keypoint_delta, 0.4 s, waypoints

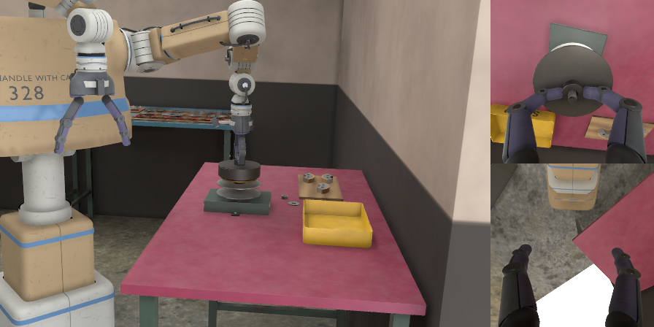R -306 233 1113, 0 100 0, 76 0 65, 126, tips 0 -74 146, 0 74 147. L -5 380 1572, 0 100 0, -13 0 99, 25, tips 0 22 130, 0 -20 131. Base. Camera 513, 1 23 97, 100 -3 0

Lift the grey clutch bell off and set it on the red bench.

R500500500 L499411494503501484499501514t500481488i500530478 B500500500
